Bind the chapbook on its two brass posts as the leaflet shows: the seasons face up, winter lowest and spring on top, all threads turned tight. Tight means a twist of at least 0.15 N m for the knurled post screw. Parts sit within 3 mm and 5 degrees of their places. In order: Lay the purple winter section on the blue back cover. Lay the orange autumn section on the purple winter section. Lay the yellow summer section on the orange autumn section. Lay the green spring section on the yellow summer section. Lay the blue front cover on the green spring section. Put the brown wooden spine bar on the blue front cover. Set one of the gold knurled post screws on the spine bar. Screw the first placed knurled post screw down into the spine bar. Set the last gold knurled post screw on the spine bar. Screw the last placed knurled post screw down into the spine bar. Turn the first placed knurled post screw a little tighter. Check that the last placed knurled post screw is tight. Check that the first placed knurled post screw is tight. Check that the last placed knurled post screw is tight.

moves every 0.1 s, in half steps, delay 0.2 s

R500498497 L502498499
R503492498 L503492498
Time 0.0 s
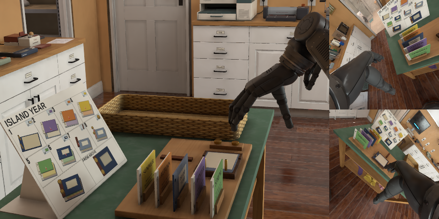C517 R613593608500600500400500509096t515488623i521606624m504606625r487607622l472604602e677603639 L549589516500600500600500491096t515512623i521394624m504394625r487393622l472396602e584561437

R505478496e496488501 L505476496e505484504
R506460498501500502500e494474502 L508458497501500502500e510468503
R506446498e496458501 L508444497e514456505
R505444496501500502500e500452500 L505444496e515454507
R502454496e504456499 L500454497e512460506
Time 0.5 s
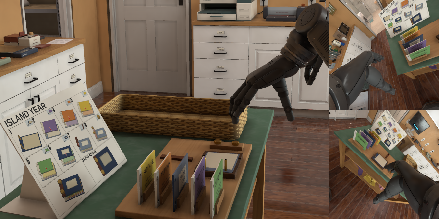C517 R614586608499600500400499509096t515488623i521606624m504606625r487607622l472604602e675597639 L550581516499600500600501491096t515512623i521394624m504394625r487393622l472396602e586556438

R500462497e507462500 L499464498e511464505
R499464498e507466500 L499468498e508466504
R499462498e507462500 L499464498e510464503
R500460497e509460499 L500460497e510462503
R500460497e509458499 L500462497e508462504
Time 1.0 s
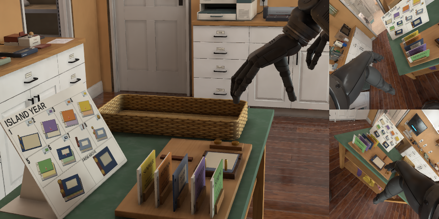C517 R614577608499600500400499509096t515488623i521606624m504606625r487607622l472604602e676589639 L550572516500600500600500491096t515512623i521394624m504394625r487393622l472396602e588548438

R499458498500500500500e507458500 L500462497e508460504
R498462497e507460500 L498466497e508460504
R498474497e507470500 L496474498e504466502
R498490497e504488499 L496490498
R499496498500500500500e499498498
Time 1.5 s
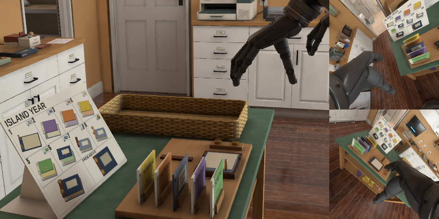C517 R614568608500600500400500509096t515488623i521606624m504606625r487607622l472604602e678578639 L549563516500600500600500491096t515512623i521394624m504394625r487393622l472396602e590538439

R499500498e497502500 L499504496499500498500
Re500500500 L500496497
R500494497500500500500
hold
B502497500
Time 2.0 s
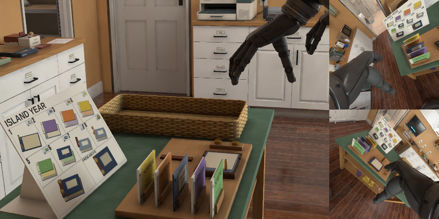C517 R613567608500600500400500509096t515488623i521606624m504606625r487607622l472604602e678576639 L549563516500600500600500491096t515512623i521394624m504394625r487393622l472396602e590536439

B506490499
B512480497
B518469496
B523460495
R494504509 B527453495
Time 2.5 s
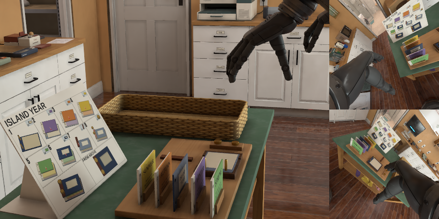C517 R612566613500600500400500510096t515488623i521606624m504606625r487607622l472604602e677576643 L547563521500600500600500490096t515512623i521394624m504394625r487393622l472396602e588536444

B530448494
B533444494
B533443493
B532444493
B531446494
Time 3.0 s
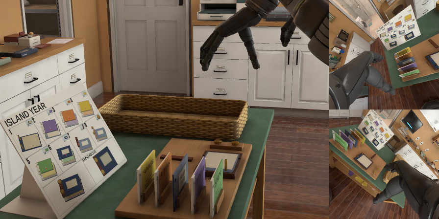C517 R601567643500600500401500512096t515488623i521606624m504606625r487607622l472604602e667576669 L534563553500600499599500488096t515512623i521394624m504394625r487393622l472396602e575536472

B529451495
B525458495
B520467496
B514475497
B508486498
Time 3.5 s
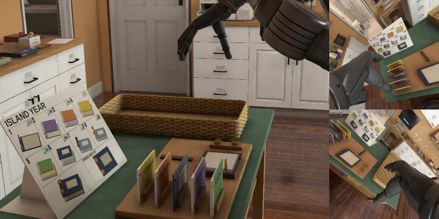C517 R591568672500600499401500514096t515488623i521606624m504606625r487607622l472604602e658576698 L522563584500600499599500486096t515512623i521394624m504394625r487393622l472396602e561536501

hold
hold
hold
hold
hold
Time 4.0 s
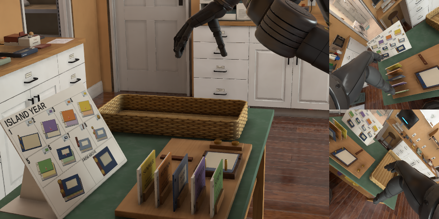C517 R590567676500600500401500514096t515488623i521606624m504606625r487607622l472604602e656575705 L521563588500600500599500486096t515512623i521394624m504394625r487393622l472396602e558536509

hold
hold
hold
E501501
R500498497 E514509
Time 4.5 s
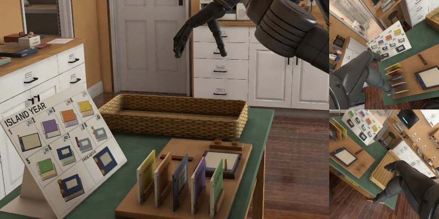C517 R590567678500600500401500514096t515488623i521606624m504606625r487607622l472604602e656576705 L521563589500600499599500486096t515512623i521394624m504394625r487393622l472396602e558536510

E542527
E575549
E601566
E609571
E596563
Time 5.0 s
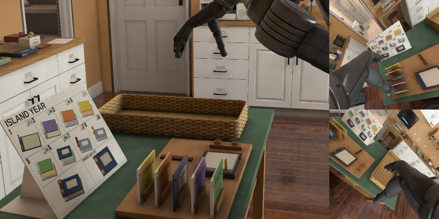C517 R590567677500600500401500514096t515488623i521606624m504606625r487607622l472604602e656576705 L521563589500600499599500486096t515512623i521394624m504394625r487393622l472396602e558536510

E565543
hold
hold
hold
hold
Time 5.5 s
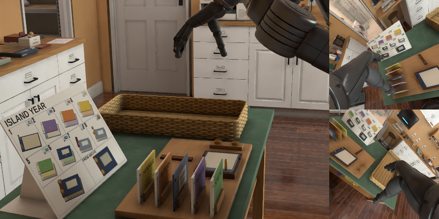C517 R590567677500600500401500514096t515488623i521606624m504606625r487607622l472604602e656576705 L521563589500600500599500486096t515512623i521394624m504394625r487393622l472396602e558536510

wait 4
Ri501500500m501500500r500484501l500495502
Ri502500500r500456492l502471507
Ri502500500m502500500r502438465l506442491
Rr503452448l507442463
Rr502479458l505467455
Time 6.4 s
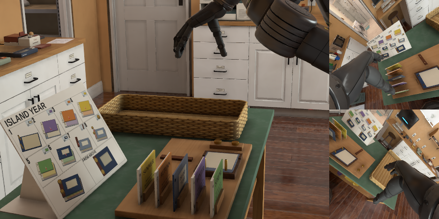C517 R590567677500600500401500514096t515488623i522605624m505606625r487587622l472595606e656576705 L521563589500600499599500486096t515512623i521394624m504394625r487393622l472396602e558536510

Rl501493467
Rr500500495l500500489
Rt500501500i501495501m500498500r500500496l500500495
Rt500507501i501490501m500493500 L505504488500502500500
R502496498t500511501i500486501m500488500 L510508475500504500500
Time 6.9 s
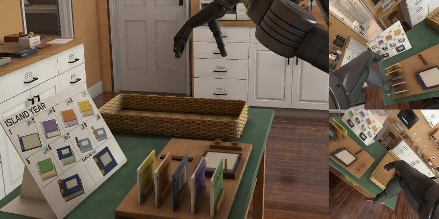C517 R590567677500600500401500514096t515488623i523606624m506606625r490540570l478539562e656576705 L521563589500600499599500486096t515512623i521394624m504394625r487393622l472396602e558536510

Rt500514501i500488500m500488500 L520518450500506500500
R500494496t500513500i500489500m500488500 L528526427500510500500
Rt500512500i500489500m500488500 L535534411500512500500
Rt500513500i500488500m500488500 L538536405500514500500
Rt500513500i500488500m500488500 L540538404500514498500
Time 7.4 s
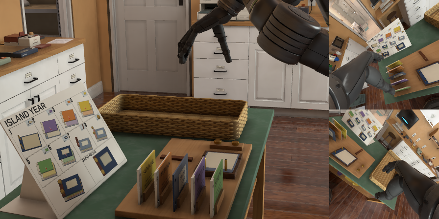C517 R590567677500600500401500514072t515503624i524588625m506592625r490540567l478539560e656576705 L524567581500600499598500481096t515512623i521394624m504394625r487393622l472396602e558539499

Rt500511500i500488500m500488500 L540538404500514498500
Rt500510500i500489500m500488500 L540538404500514498500
Rt500509500i500494500m500489500 L540538402500514500500
Rt500508500i500496500m500495500 L538538405500514500500
Rt500503500m500496500 L538538405500512498500
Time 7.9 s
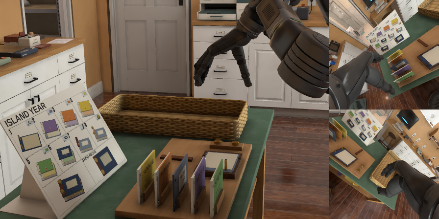C517 R590567677500600500401500514036t515521624i524569626m506573625r490540567l478539560e656576705 L534576557500600500595500470096t515512623i521394624m504394625r487393622l472396602e564548472

Ri500498500 L538536407500512498500
Rt501508498i499495499m500494499r500501498l501501499 L535534411500512498500
R500498498t500501500i500500499m501500500r500501499l501500500 L528528429500510498500
Ri500501500m500501500 L518520452500508500500
L510510475
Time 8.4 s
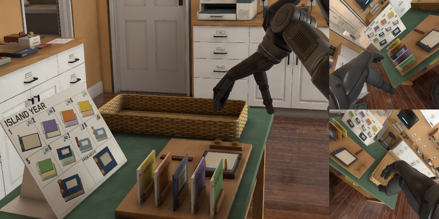C517 R590567677500600500401500514018t516530624i523563625m506563625r490540566l479539559e656576705 L544587532500600500591500458096t515512623i521394624m504394625r487393622l472396602e585563446

Rm500501500 L501504490
hold
hold
hold
hold
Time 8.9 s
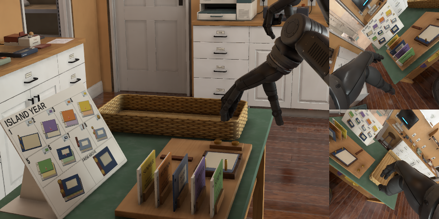C517 R590567677500600500401500514022t515528624i524565625m506565625r490541566l479539560e656576705 L546589527500600500590500456096t515512623i521394624m504394625r487393622l472396602e588564443

hold
R498498498 L498498498
R498496498
L498498498
hold
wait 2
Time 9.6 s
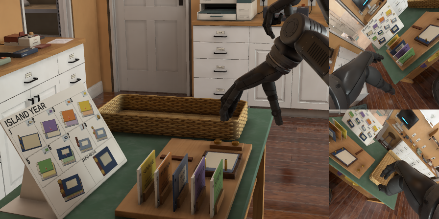C517 R590566677500600500401500514022t515528624i524565625m506566625r490541566l479539560e656575705 L546588527500600500590500456096t515512623i521394624m504394625r487393622l472396602e588564443

R496500500
R494504500498502500500
R490508503494506500500
R484510503492508503500
R480514506490510503500
R476518506488512503500
R471522508486514503500e494522499
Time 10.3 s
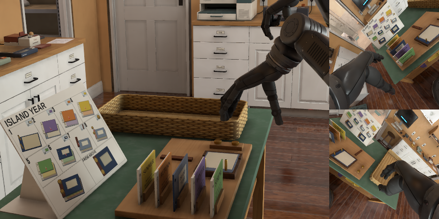C517 R588568678499600497402500517022t515528624i524565625m506566625r490541566l479539560e656577705 L546588527500600500590500456096t515512623i521394624m504394625r487393622l472396602e588564443

R466526507486516503500e488524499
R462530507484518505500e492530499
R458534505482518503500e490532499 Le502494500
R452540504480518504500e486534497
R448542500480518506500e482536496
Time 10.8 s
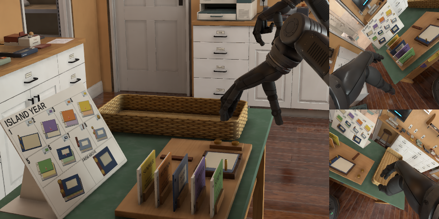C517 R581574679495599485405500530022t515528624i524565625m506566625r490541566l479539560e655582705 L546588527500600500590500456096t515512623i521394624m504394625r487393622l472396602e588564443

R444548497478520506500e484542495
R441548491478518506500e477540494
R436550483478518506500e471538492
R432550476480516506500e469538493
R429554468480516506500e461540489
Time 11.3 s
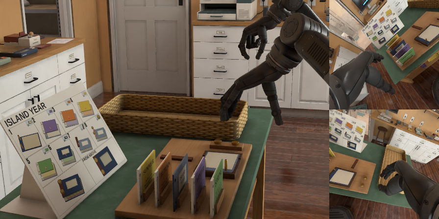C517 R566586678487594467411504546022t515528624i524565625m506566625r490541566l479539560e649593703 L546588527500600500590500456096t515512623i521394624m504394625r487393622l472396602e589564443

R428554460480514506500e459540487
R428552450480512506500
R427550440480510506500e453532486
R428548432483506507500e451530484
R431544423485504507500e448526482
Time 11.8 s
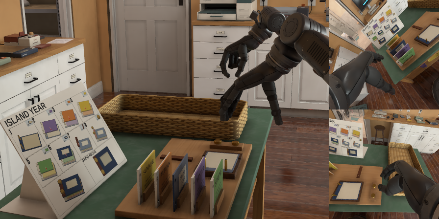C517 R549598670479587455417508554022t515528624i524565625m506566625r490541566l479539560e641600701 L545588527500600500590500456096t515512623i521394624m504394625r487393622l472396602e589563443

R437540415487502507500e446520480
R440538407489500507500e444514481
R446536400489498509500e444510481
R451532398491496509500e444508479
R459528393491494509500e442504477
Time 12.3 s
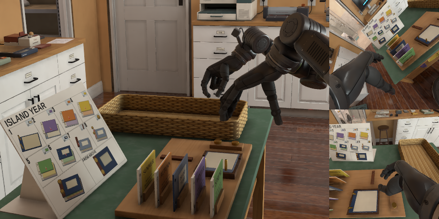C517 R532610650474579445418511555022t515528624i524565625m506566625r490541566l479539560e627606697 L545588527500600500590500456096t515512623i521394624m504394625r487393622l472396602e589563443

R467526392493492509500e444498477
R475526396495490508500e446494478
R482522399495488508500e448490478
R490522402497488508500e450488478
R495520410497488508500e454484478
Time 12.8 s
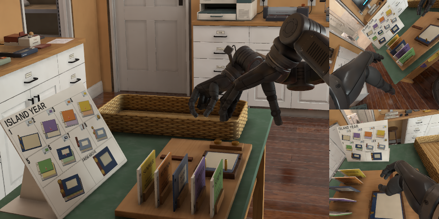C517 R521617624472573438414509550022t515528624i524565625m506566625r490541566l479539560e612606691 L545589527500600500590500456096t515512623i521394624m504394625r487393622l472396602e589564443

R501520416498488506500e458482479
R504520423498488506500e460482479
R508518431500488506500e464482481
R509518443500488504500e471482484
R512516449500488504500e473482484
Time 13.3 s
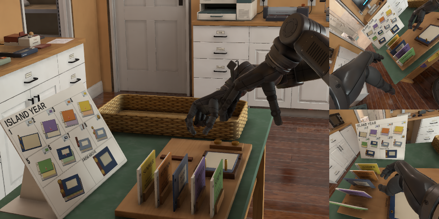C517 R520623601474570434408504540022t515528624i524565625m506566625r490541566l479539560e601602686 L545589527500600500590500456096t515512623i521394624m504394625r487393622l472396602e589564443

R512516457502490504500e477484486
R513514465502490502500e479486488
R510510473500492502500e483486489
R508510479500494502500e487490493
R507506485e491492493
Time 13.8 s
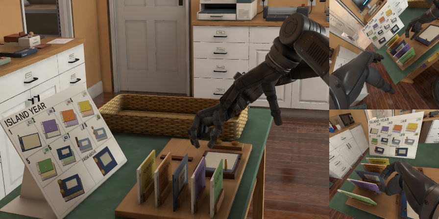C517 R522627588478571433405501531022t515528624i524565625m506566625r490541566l479539560e594598682 L545589527500600500590500456096t515512623i521394624m504394625r487393622l472396602e589564443

R505504492500498500500
hold
hold
hold
hold
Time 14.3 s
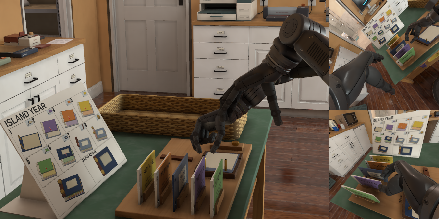C517 R523629584480570432404500528022t515528624i524565625m506566625r490541566l479539560e592596681 L545589527500600500590500456096t515512623i521394624m504394625r487393622l472396602e589563443

hold
R502498504
R504496504
R504496504
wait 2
R500504496t500502500i500499500m500499500
R497512488t500504499i500498499
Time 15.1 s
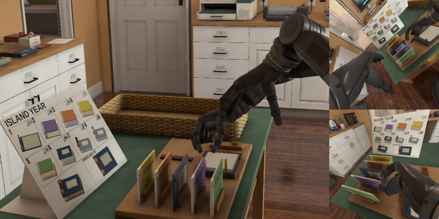C517 R524629585480571432404500528022t515528624i524565625m506566625r490541566l479539560e592596681 L545589527500600500590500456096t515512623i521394624m504394625r487393622l472396602e589564443

R496522478t501510498i499495499m500495499r500500498l500501498
R494528472500498500500t500502500i500499500m500499500r500499500l500501500
R494528474t500506499i500497500m500497499r500500499l500500499
R494520480t499500501m500497500r500500501l500500501
R497512488t499502501i500496501m500496501
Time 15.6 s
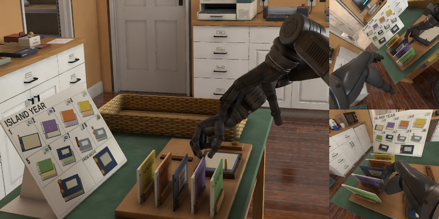C517 R523633581481571432404500528012t516535623i523562625m506562625r490540565l479539559e590600678 L545589527500600500590500456096t515512623i521394624m504394625r487393622l472396602e589564443

R500506494t500501501i500497501m500496501
R498500500t500504500i500496500m500495500
Rt500505500i500493500m500494500
Rm500494500
Rt500502499i500498499m500498499
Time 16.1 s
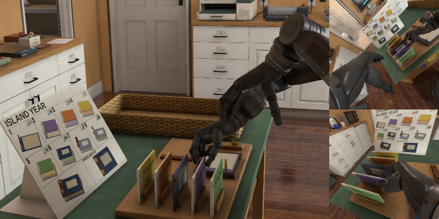C517 R521637578481571432404500527006t515537624i523558626m506557626r490540566l478539559e589602675 L545589527500600500590500456096t515512623i521394624m504394625r487393622l472396602e589563443

Rt501510496i499496497m499496497r500500499l500500499
Rt502518492i498494496m499493495r500500497l501500497
R500496502t503522491i498491496m499491495
R500488502t502520492r500500497
R502468502t502519493r500500497l501500498e492476505
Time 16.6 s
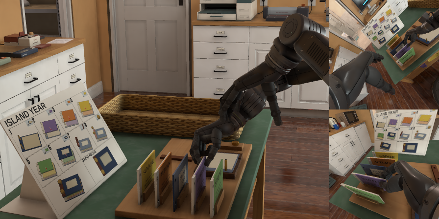C517 R521636578481571432404500527002t515538624i524555625m506555625r490540565l478539558e589602675 L545589527500600500590500456096t515512623i521394624m504394625r487393622l472396602e589564443

R502446506500500498500l500500498
R499422518497498486500r500500497l500500498
R496406530494494474500r500500497l500500498
R496400548489492463500e506422528
R497412560486492453500r500501498l500501498e514444527
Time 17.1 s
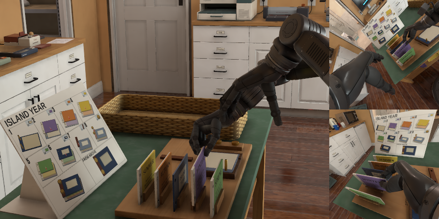C517 R521627579483571431404504527001t515539624i524555625m506555625r490540560l479540555e587595677 L545589526500600500590500456096t515512623i521394624m504394625r487393622l472396602e589564443

R500440574485494445500e516466523
R503474582487498439500
R507502590489502437500r500501499l500501499
R510514592489502437500
R512524593491502437500
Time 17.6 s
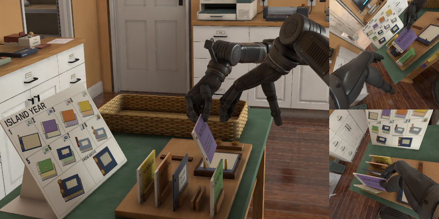C517 R522610596517562423416549520001t515539624i524555625m506555625r490541558l478541552e591582683 L545589527500600500590500456096t515512623i521394624m504394625r487393622l472396602e589564443

R512528593491502437500r499501499l500501499
R515534589491504437500
R515542585493504438500e487508485
R516554577493506442500e480508482
R516566569495506444500e478516474
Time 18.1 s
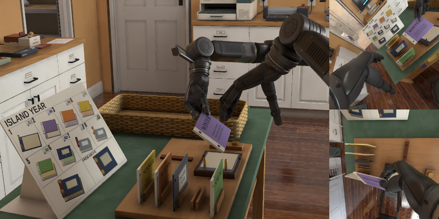C517 R525615617541540418450585516001t515539624i524555625m506555625r490542556l478542551e591584683 L545589527500600500590500456096t515512623i521394624m504394625r487393622l472396602e589564443

R517572561496506448500
R517570555498506452500
R516556543499506462500
R512538529500504474500
R509518515499502488500
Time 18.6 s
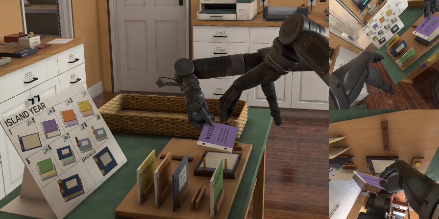C517 R529630634549514414495599513001t515539624i524555625m506555625r490542556l478542551e586589677 L545589527500600500590500456096t515512623i521394624m504394625r487393622l472396602e589564443

hold
hold
hold
hold
hold
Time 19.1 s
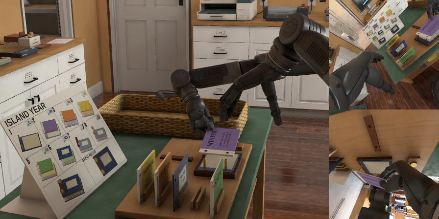C517 R531635638548507413507599512001t515539624i524555625m506555625r490542556l478542551e584592673 L545589527500600500590500456096t515512623i521394624m504394625r487393622l472396602e589564443

hold
R500498498
hold
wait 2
R502504502498500498500
R502510502498502498500
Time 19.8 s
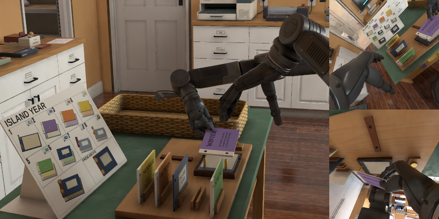C517 R530635637548507413507599512001t515539624i524555625m506555625r490542556l478542551e583592673 L545589527500600500590500456096t515512623i521394624m504394625r487393622l472396602e589564443

R502516500498502498500
R502516500498502498500
R502518500
R502516502
R502516500
